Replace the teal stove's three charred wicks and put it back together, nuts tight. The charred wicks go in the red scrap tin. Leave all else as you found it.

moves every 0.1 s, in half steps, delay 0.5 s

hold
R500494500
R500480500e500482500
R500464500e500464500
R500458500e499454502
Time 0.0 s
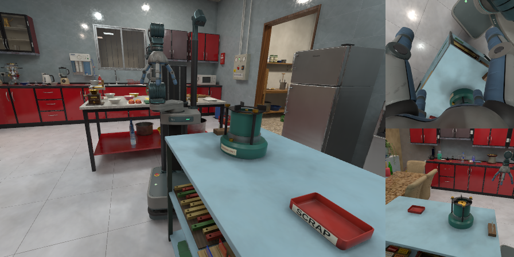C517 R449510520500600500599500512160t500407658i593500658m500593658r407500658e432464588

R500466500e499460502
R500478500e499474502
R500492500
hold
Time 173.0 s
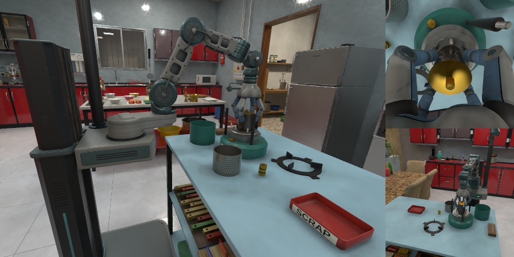C517 R562547467500600500564500576066t500458657i543500658m500544657r457500657e494459457

Rt500513496i481500494m500482495r517500494
Rt500513496i480500493m500481494r519500494
Rr518500494
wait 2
R500488500
R500474500
R501448498
R504428495
R516418483
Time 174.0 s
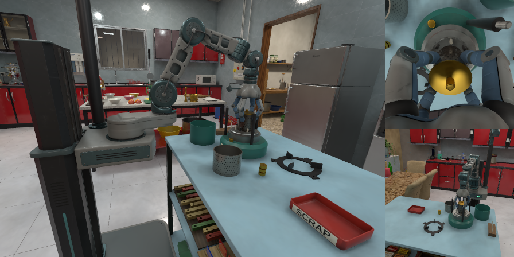C517 R562547467500600500564500576060t500461657i540500657m500541657r461500657e494459457

R530426467
R548446447
R559470428
R562494411
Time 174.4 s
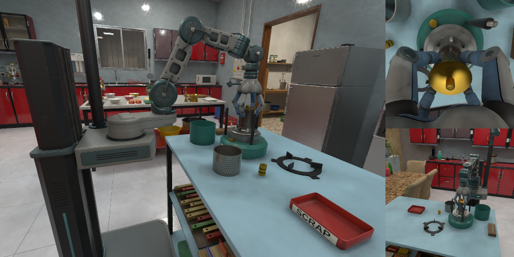C517 R562538467500600500564500576060t500461657i540500657m500541657r461500657e492458456

R557512403
R549528401
R540540402
R531552402
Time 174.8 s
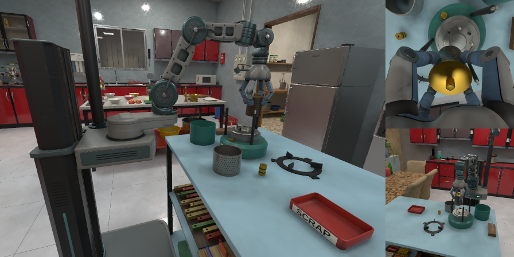C517 R571526457500600500564500577060t500461657i540500657m500541657r461500657e500461451

R522558402
R516562406
R513566407
R512568409
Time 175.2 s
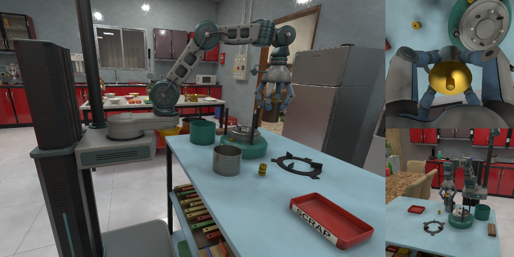C517 R582531437499600500564500577060t500461657i540500657m500541657r461500657e510467440

R512568409
R512568409
R511568413
R508570433
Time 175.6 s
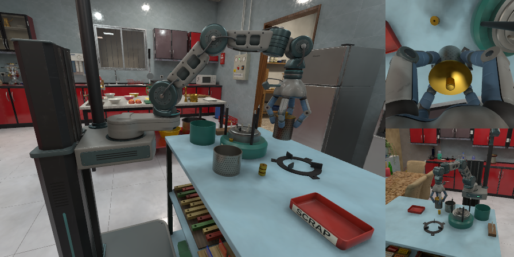C517 R586544417500600500564500577060t500461657i540500657m500541657r461500657e516471429

R505570459
R503554484
R500534496
R500514500
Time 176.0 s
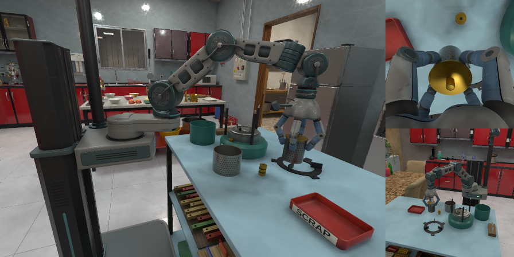C517 R589559399500600500564500577060t500461657i540500657m500541657r461500657e521479418

R500504500
hold
hold
hold
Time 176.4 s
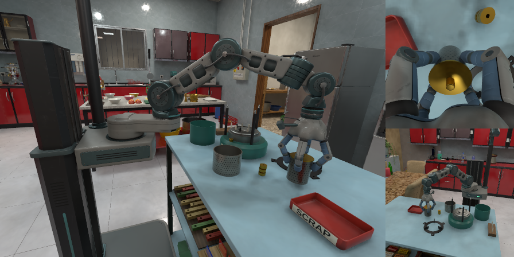C517 R590570393500600500564500577060t500461657i540500657m500541657r461500657e524484414

R502506501
R502514501
R502518501
R499516502t500508498i486499496m500486496r514499496
Rt500503499i495500499m500495499r505500499
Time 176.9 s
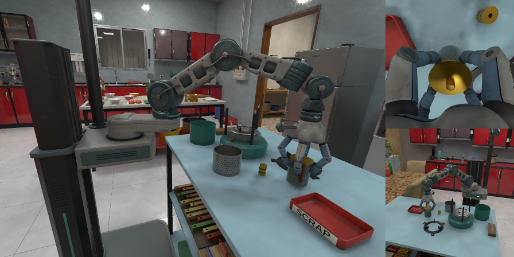C517 R590571393500600500564500576060t500461657i540500657m500541657r461500657e524484414

R500502500t500499500i501500500m500501500r499500500
Rt500497500i503500500m500503500r497500500
Rt500495500i505500500m500505500r495500500
Rt500484500i515500500m500515500r484500500
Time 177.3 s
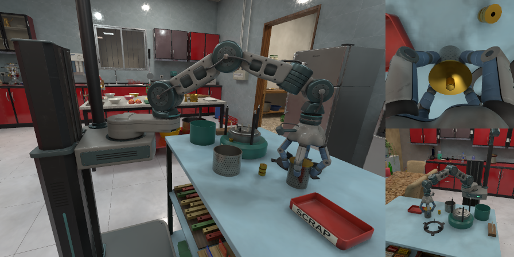C517 R590574393500600500564500576060t500461657i540500657m500541657r461500657e525485414

Rt500487500i513500500m500512500r486500500
Ri509500500r490500500
hold
Rr499500500
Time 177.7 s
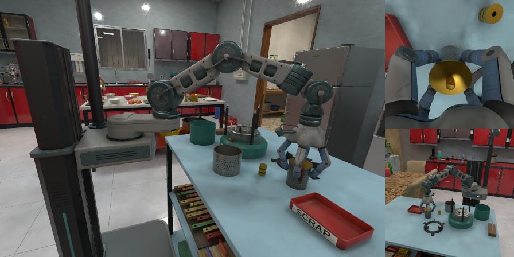C517 R590575393500600500564500576067t500458657i544500658m500544657r458500657e525485414

hold
hold
R500488500
R500474500
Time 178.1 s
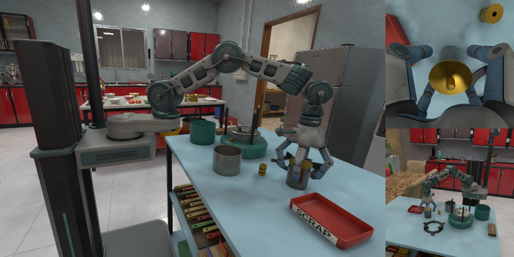C517 R590575393500600500564500576091t500445657i556500658m500555657r445500658e525485414

R500450500e491488509
R499430502
R498408505
R492400512t500506501i494500500m500494500r506500500
R481406533500498500500t500512501i488500500m500488500r512500500
R469418559502496501500t500512500i488500500m500488500r512500500
R459428576501496503500t500512500i487500500m500488500r512500500
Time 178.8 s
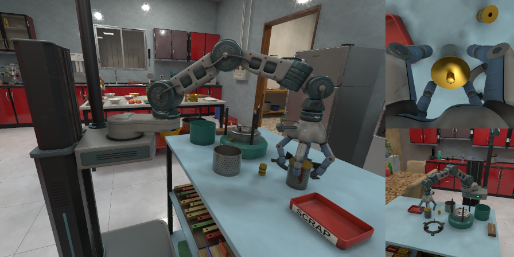C517 R590568393500600500564500576091t500445657i556500658m500555657r445500658e524483416

R454434578499496502500t500513500i487500500m500488500r512500500
R453438584500494500500t500512500i487500500m500488500r512500500
R452444588500494500500t500513500i487500500m500488500r513500500
R452452592501494503500t500513500i487500500m500488500r513500500
